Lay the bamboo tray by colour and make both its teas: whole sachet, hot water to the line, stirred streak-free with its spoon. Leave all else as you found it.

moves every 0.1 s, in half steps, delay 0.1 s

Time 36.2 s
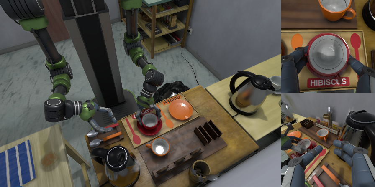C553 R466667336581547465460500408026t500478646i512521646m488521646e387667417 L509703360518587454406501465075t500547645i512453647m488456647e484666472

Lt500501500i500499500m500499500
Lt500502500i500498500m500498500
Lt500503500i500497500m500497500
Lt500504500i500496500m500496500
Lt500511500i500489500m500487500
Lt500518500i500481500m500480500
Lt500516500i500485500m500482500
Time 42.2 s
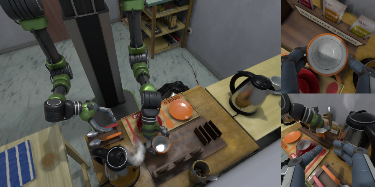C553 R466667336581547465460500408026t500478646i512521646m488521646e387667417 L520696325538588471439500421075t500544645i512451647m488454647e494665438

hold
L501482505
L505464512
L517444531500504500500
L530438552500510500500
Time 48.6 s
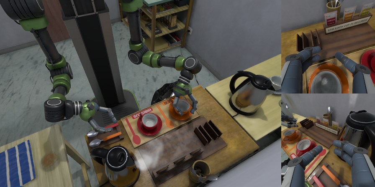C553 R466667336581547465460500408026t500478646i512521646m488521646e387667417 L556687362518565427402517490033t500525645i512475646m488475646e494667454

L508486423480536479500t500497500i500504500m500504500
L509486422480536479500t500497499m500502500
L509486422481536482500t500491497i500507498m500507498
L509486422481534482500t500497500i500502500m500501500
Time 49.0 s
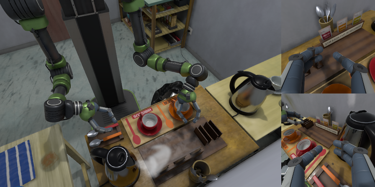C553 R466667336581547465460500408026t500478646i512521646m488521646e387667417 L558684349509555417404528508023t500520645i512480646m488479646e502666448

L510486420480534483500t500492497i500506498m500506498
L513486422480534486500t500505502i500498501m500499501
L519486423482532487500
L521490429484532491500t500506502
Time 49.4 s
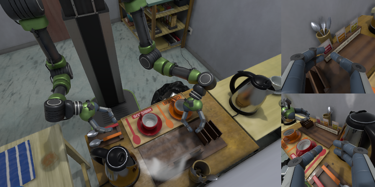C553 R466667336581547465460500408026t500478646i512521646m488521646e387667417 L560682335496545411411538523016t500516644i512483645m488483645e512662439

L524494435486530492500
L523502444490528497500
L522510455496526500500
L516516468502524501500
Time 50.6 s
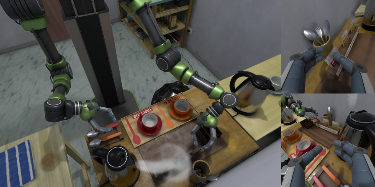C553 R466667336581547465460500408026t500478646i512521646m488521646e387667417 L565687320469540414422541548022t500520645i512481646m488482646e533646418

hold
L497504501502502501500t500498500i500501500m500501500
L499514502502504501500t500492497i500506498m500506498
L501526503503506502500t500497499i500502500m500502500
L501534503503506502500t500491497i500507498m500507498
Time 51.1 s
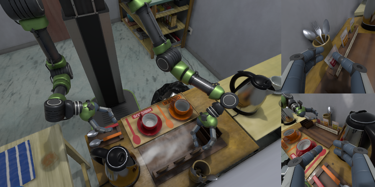C553 R466667336581547465460500408026t500478646i512521646m488521646e387667417 L565688320468541415423541549018t500518645i512482646m488483646e534646417

L502538504503506502500t500500501i500500501m500500501
L501536503503506502500t500493498i500506498m500506498
L501528503t500506502i500497501m500497501
L499516502503504499500t500506502m500497501
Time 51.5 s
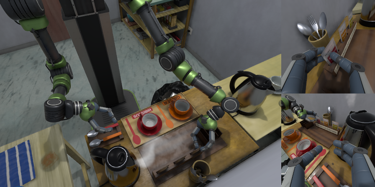C553 R466667336581547465460500408026t500478646i512521646m488521646e387667417 L566694320464542417424539552010t500513644i512486646m488487645e538641414

Lt500508503i500497501
Lt500503501
L496498502500500500500i500500501
L496496502t500499499
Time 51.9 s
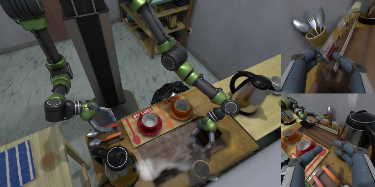C553 R466667336581547465460500408026t500478646i512521646m488521646e387667417 L566697320463543418425538554018t500519646i512483646m488484646e539639412

Lt500499500
L499496502t500496500i500505499m500503500
Lt500496500i500506499m500504500
Lt500495500i500506500m500504500
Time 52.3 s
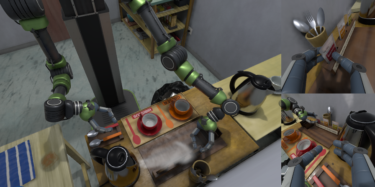C553 R466667336581547465460500408026t500478646i512521646m488521646e387667417 L566696320463542418425538554016t500517645i512484647m488484646e539639413

Lt500495500i500505500m500504500
Lt500501500i500499500m500504500
Li500499499m500504500
Lt500501499m500504500
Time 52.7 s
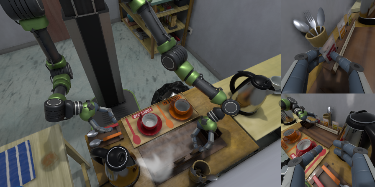C553 R466667336581547465460500408026t500478646i512521646m488521646e387667417 L566696320463542418425538554009t500514646i512488647m488489646e539639413

Lm500504500
Lm500505500
Lt500497499i500502499m500501499
Lt500494498i500504499m500502498
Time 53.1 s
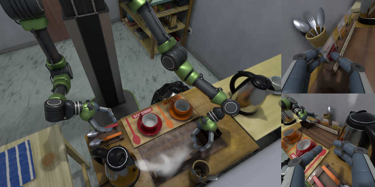C553 R466667336581547465460500408026t500478646i512521646m488521646e387667417 L566696320463542418425538554009t500516645i512487646m488493647e539639413

Lt500493498i500505499m500502498
hold
Lm500503499
Lm500504499
hold
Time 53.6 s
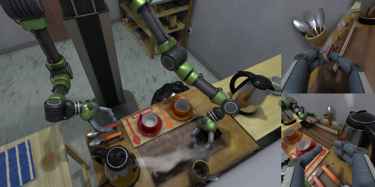C553 R466667336581547465460500408026t500478646i512521646m488521646e387667417 L566696320463543418425538554005t500513645i512489646m488493646e539639413

Li500504498
hold
L497496501
L497484501498498499500
L497472501497496498500
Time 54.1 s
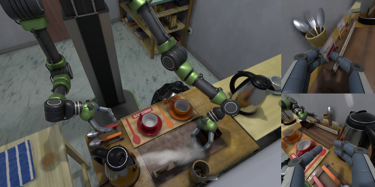C553 R466667336581547465460500408026t500478646i512521646m488521646e387667417 L566696320463543418425538554005t500513645i512489646m488493646e539639413

L497458501497494498500
L497454501497492498500
L494452499496490495500
L483458502495486493500
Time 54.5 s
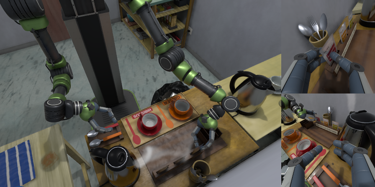C553 R466667336581547465460500408026t500478646i512521646m488521646e387667417 L566691320465542416424539551005t500513645i512489646m488493646e536643415

L459466506495476488500m500504498
L428474511497464485500m500503498
L389476519504450489500
L363474524508440498500t500496499m500503499
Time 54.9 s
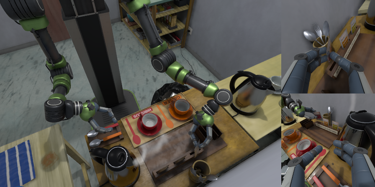C553 R466668336581547465460500408026t500478646i512521646m488521646e387667417 L561686320479542412420545541003t500512644i512490645m488494646e525653423

L357470527509438512500
L366472526508442521500
L396476520505456524500
L424484516504468521500
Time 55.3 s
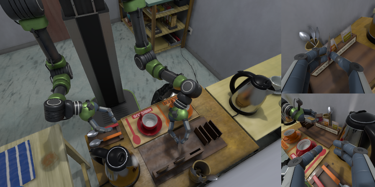C553 R465667336581547465460500408026t500478646i512521646m488521646e387667417 L540682324508548412410541514003t500512645i512490645m488493646e502664440

L455490509
L479496504500492507500
hold
hold
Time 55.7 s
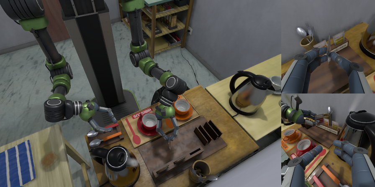C553 R466667336581547465460500408026t500478646i512521646m488521646e387667417 L530680326516550415405532501003t500512645i512490645m488493646e496666446

hold
hold
hold
R502498501t500501500
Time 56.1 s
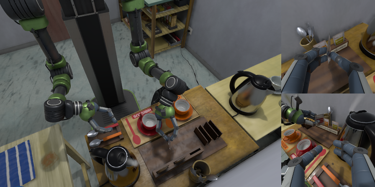C553 R466667336581547465460500408026t500478646i512521646m488521646e387667417 L530680326516550415405532501003t500512645i512490645m488493646e496666446

R514492496504504505500t500505500i500496500m500496500 Lt500491496i500507498m500508496
R531486490508510510500t500505500 Lt500485493i500511496m500513494
R555476481518518517500i500496500m500496500 Lt500484492i500512495m500514493
R581468473525526524500t500505498i500497499m500497499 Li500512495m500513494
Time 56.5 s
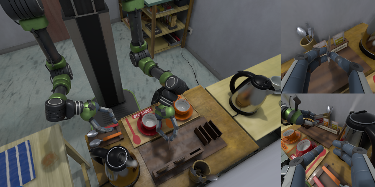C553 R468667335579549464459501409020t500481646i512518646m488518646e388667416 L530680326516550415405532501001t500511644i512491645m488494646e496666446

R602456465536536526500t500501500i500499500m500499500
R618450460545546526500
R622448458550554522500
R621448460552558519500
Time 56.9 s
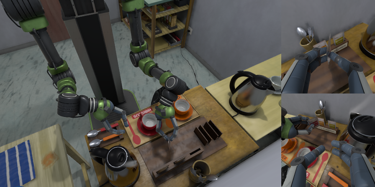C553 R482661329564567462442510419016t500484645i512516646m488516646e397665402 L530680326516550415405532501000t500510644i512491645m488494646e496666446

R615454463554560515500
R609462469553560512500
R601486478555558514500
R593512487555556516500
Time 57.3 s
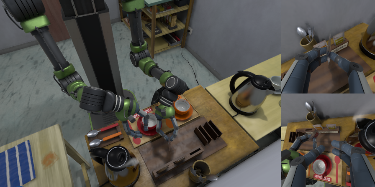C553 R502654323544584467417523448016t500483646i512516646m488516646e414657387 L530680326516550415405532501000t500510644i512491645m488494646e496666446

R589530494556554519500
R585540497556554519500
R580544498551550520500
R568550498543544518500
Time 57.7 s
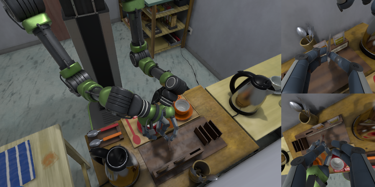C553 R517658321527595485404524485016t500483646i512516646m488516646e429647380 L530680326516550415405532501000t500510644i512491645m488494646e496666446

R547556500528530512500
R527558502515516506500
R511550502
R503538502
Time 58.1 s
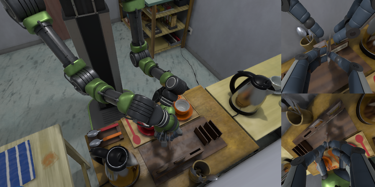C553 R527667321517599501402516509016t500483646i512516646m488516646e437639376 L530680326516550415405532501000t500510644i512491645m488494646e496666446

R500524500
hold
hold
hold
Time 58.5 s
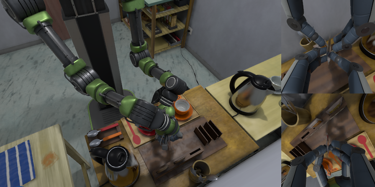C553 R528672321516599501402516510016t500483646i512516646m488516646e437639377 L530680326516550415405532501000t500510644i512491645m488494646e496666446

hold
hold
hold
R496496500 L497496501
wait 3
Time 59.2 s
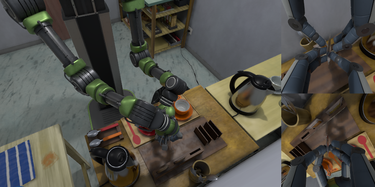C553 R528672321516599501402516510016t500483646i512516646m488516646e437639377 L530680326516550415405532501000t500510644i512491645m488494646e496666446

Rt500504500i500497500m500497500
Rt500505500i500496500m500496500 L497498501
Rt500505500i500496500m500496500
Rt500505500i500496500m500496500
Rt500506499i500496500m500496500
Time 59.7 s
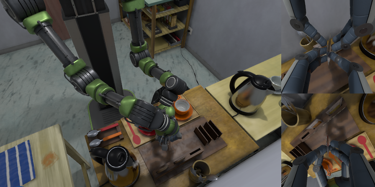C553 R528672321516599501402516510009t500487646i512513646m488513646e437639377 L530680326516550415405532501000t500510644i512492645m488494646e496666446

R498498503t500506499i500496500m500496500 L497498501
Rt500503499i500496500m500496500
Rt500499500i500501500m500496500
Rt500501500i500499500m500499500
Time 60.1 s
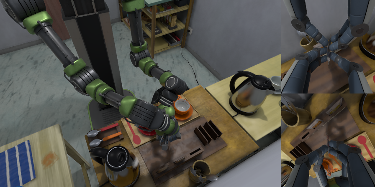C553 R528672321517599501402516510002t500491646i512510647m488510647e437639377 L530680326516550415405532501000t500510644i512492645m488494646e496666446

Rt500509497i500494498m500495498
Rt500516492i500489495m500491495
Rt500519489i500486493m500487493
Rt500517490
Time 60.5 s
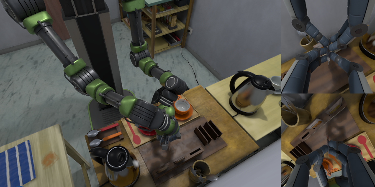C553 R528672321516599501402516510000t500493645i512509646m488508646e437639377 L530680326516550415405532501000t500510644i512492645m488494646e496666446

R497498501t500516492i500486494m500486494
hold
hold
R496494500
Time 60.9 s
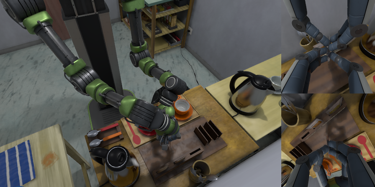C553 R528672321516599501402516510000t500494644i512508646m488508646e437639377 L530680326516550415405532501000t500510644i512492645m488494646e496666446

R496490500
R494484499
R494480499
R493474496t500514494i500488495m500489495
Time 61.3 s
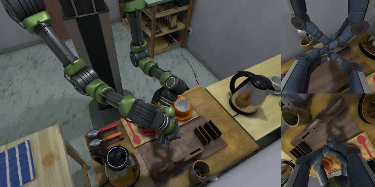C553 R528671321516599501402516510000t500494644i512508646m488507646e437639377 L530680326516550415405532501000t500510644i512492645m488494646e496666446

R492470493t500511495i500491496m500491496
R494476494
Ri500490496
Rt500511495
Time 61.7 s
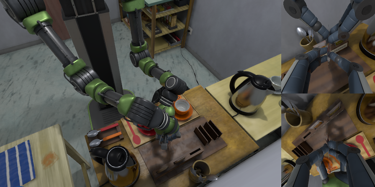C553 R527667320517599501402516510000t500494645i512508646m488508646e437638376 L530680326516550415405532501000t500510644i512492645m488494646e496666446

hold
hold
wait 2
R495488501 L499498518501500498500
R495480501t500508497i500492497m500493497 L499498537500502496500t500488495i500508497m500510495
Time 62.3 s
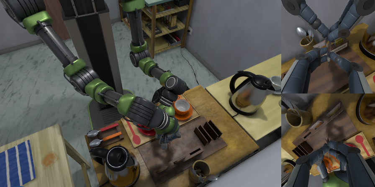C553 R527666320516599501402516510000t500494645i512509646m488508646e437638375 L530680326516550415405532501000t500510644i512492645m488494646e496666446

R495480501t500506497i500494497m500494497 L496500562505508484500t500491496i500506498m500508496
Rt500505498i500495498m500495498 L489500577510514471500t500493497i500504498m500507497
R496494502t500504498m500496498 L480502578517522452500t500494498i500504499m500506498
Ri500496498 L470504571522528439500t500495498i500503499m500505498
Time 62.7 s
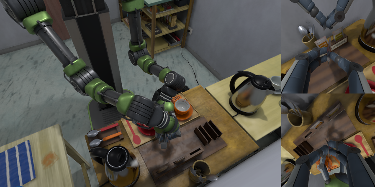C553 R526664320516599501402516510000t500493645i512509646m488508646e437638375 L530680334516551416408539505001t500511644i512491646m488494646e493667452

Rt500503499m500497499 L465506563524532431500t500496498
R500500500498502499500i500497499 L465506560525532429500m500505498
R509506501499504495500 L464506562526534427500t500496499i500503499
R522514501497508489500t500503499 L462504561526534427500m500504499
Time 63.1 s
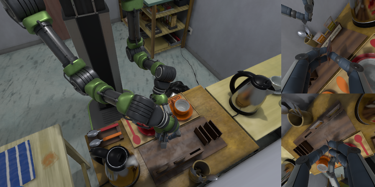C553 R526664319517599501402516510000t500492645i512509646m488508646e437638375 L525681345522554419430567526002t500511644i512491646m488494646e489667459

R533522499496512484500 L462504561526534427500t500496499i500502499
R540528498493514480500m500497499 L464504558524532428500
R543532498492514479500 L468506551520532426500
R545532499492514479500 L472506539515530423500
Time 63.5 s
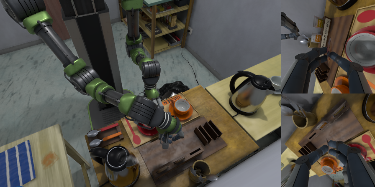C553 R531667319524597498404524515000t500492645i512509646m488508646e437639377 L519682355529555422470583548003t500512645i512490646m488493647e487666469

R547530500492514479500 L479504525509528422500
R547530500494514478500 L484504511502528422500
R545530499494514478500 L487504502497528422500
R545532499494516478500 L489504498495528421500
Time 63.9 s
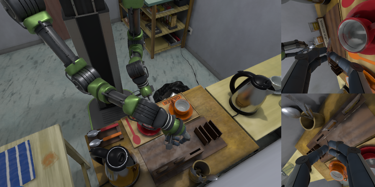C553 R540672318535593491409536521000t500492645i512509646m488509646e437641380 L515683360539546420516582555003t500512645i512490646m488493647e490664479

R545532499493516477500 L489504498494526423500
R547530500492516479500 L488504500495524425500
R547530500492514479500 L488502500498520432500
R547530500493514480500 L488502500502514441500
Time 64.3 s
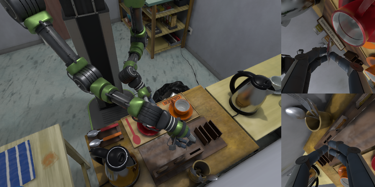C553 R548678318545588484416547528000t500492645i512509646m488509646e438642382 L514683360541525413558567547003t500512645i512490646m488493647e495663485

R539536497495512481500 L489500498504510446500
R533542496495510485500 L488500497506506450500
R524548495 L487500499506504450500
R517550494 L487500499508504451500
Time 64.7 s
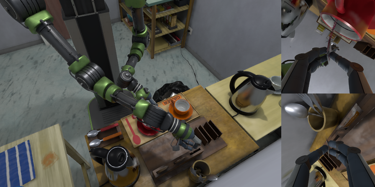C553 R556684317553582478424557531000t500492645i512509646m488509646e441640383 L513684359541513410580543543003t500512645i512490646m488493647e498662485

R507546495499500497500 L487500499508504451500
R503538495 L487500499508504451500
R499530497 L487500499508504451500
R498524499500502500500 L487500499507504453500
